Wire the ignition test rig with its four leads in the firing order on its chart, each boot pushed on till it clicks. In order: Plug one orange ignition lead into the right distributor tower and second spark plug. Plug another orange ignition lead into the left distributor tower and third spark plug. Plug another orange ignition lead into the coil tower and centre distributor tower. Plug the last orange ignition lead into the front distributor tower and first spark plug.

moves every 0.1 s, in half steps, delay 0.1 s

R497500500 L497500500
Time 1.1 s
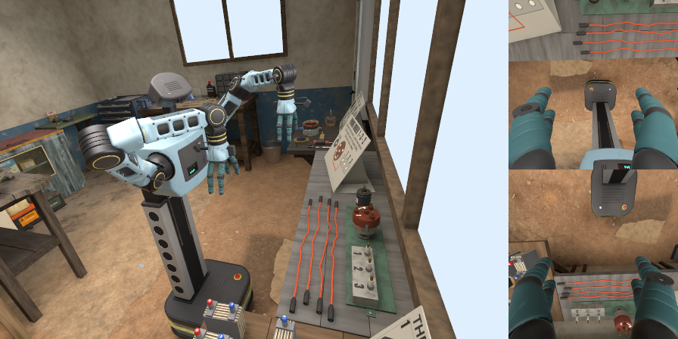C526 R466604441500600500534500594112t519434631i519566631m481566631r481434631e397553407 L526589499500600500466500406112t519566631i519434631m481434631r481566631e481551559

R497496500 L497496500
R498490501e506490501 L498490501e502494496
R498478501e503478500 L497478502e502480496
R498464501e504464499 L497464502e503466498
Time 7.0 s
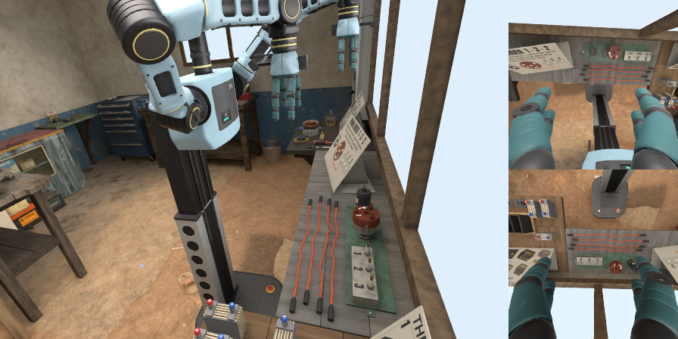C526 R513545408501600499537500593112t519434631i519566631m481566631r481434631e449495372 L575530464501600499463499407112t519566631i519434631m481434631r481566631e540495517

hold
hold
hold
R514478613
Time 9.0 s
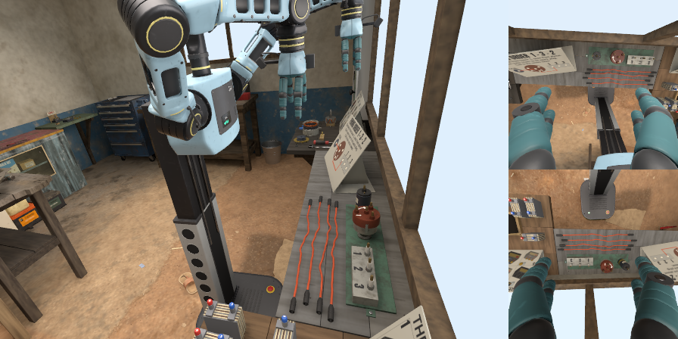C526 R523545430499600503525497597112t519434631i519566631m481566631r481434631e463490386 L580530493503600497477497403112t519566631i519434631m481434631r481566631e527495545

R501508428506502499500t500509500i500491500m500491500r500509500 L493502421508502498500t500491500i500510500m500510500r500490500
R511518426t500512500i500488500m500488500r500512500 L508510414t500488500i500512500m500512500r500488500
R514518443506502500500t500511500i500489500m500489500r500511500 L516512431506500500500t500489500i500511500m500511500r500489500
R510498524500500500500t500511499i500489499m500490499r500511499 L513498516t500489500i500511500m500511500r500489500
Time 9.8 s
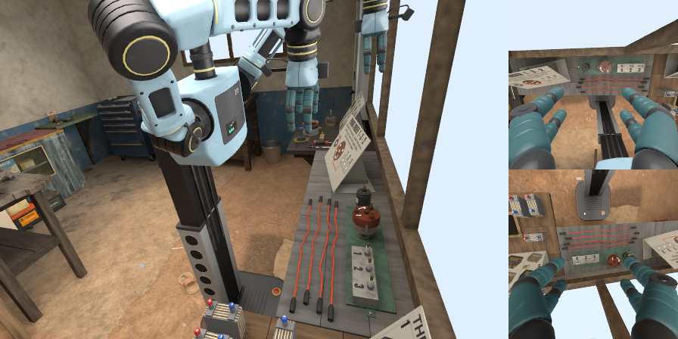C526 R524545409503598520536480591073t519456631i519545631m481546631r481455631e465490383 L586526457512599502466506406073t519544631i519455631m481455631r481545631e537492541

Rt500512500i500489500m500489500r500511500 L519536599t500489500i500511500m500511500r500489500
Rt500512500i500488500m500488500r500512500 Lt500488500i500511500m500511500r500489500
Rt500512500i500488500m500488500r500512500 Lt500488500i500512500m500512500r500488500
Rt500512500i500488500m500488500r500512500 L519486435t500487500i500512500m500512500r500488500
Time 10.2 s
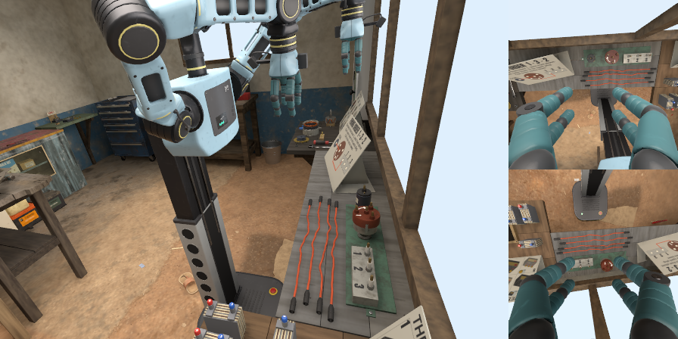C526 R520544422502600509534491594045t519471631i519533631m481533631r481467631e459491380 L581531479504600496468498405047t519530632i519467632m481467632r481533632e537496532

R518518381503500501500t500505500i500488500m500488500r500512500 L524504411506494504500t500494499i500513499m500513499r500488499 B499501512
R493514391510500498500t500504500i500494500m500494500r500506500 L503494421504492500500t500495499i500506499m500506499r500494499
Rt500501500 L490488497i500505500m500505500r500494500
Rt500505499i500495498m500495498r500505498 L485484549t500496500i500504499m500504499r500496499
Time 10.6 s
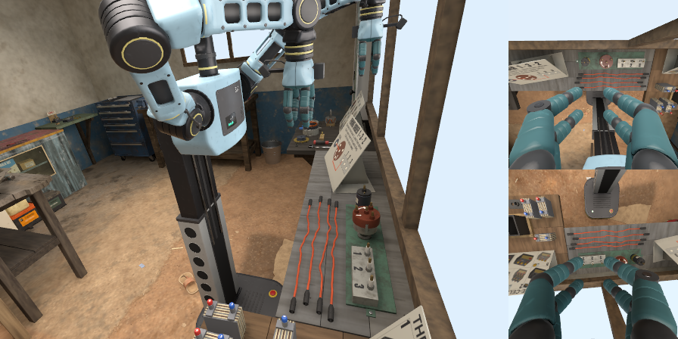C526 R524549401500599510533490594026t519479631i519521631m481522631r481479631e455495374 L585532463502600501472501404026t519521631i519478631m481478631r481522631e533495529

R492488549496500499500t500505499i500495498m500495498r500505498 L495498550496500499500t500496500i500504499m500504499r500496499
R499496509502502499500t500501500i500498500m500498500r500502500 L498502507t500493498i500508497m500508497r500492497
L507516456501500502500t500501500i500500501m500500501r500500501
L513538432498500507500i500498501
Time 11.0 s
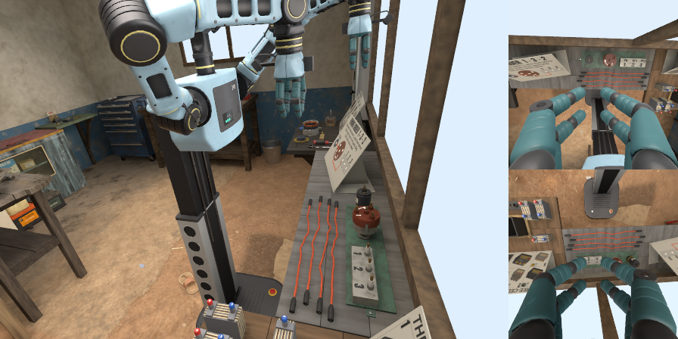C526 R519545411501600507534493594019t519483631i519518630m481518630r481482630e452496374 L582530472503600497470498405015t519515630i519484630m481484630r481516630e536497523

R514508478504500501500 L511558439489496512500
Rt500499500 L504580461480494517500t500502501e525526519
L486598469470488524500m500499500r500501500e535544518
R491488530499500498500 L461608449461482531500e548564512
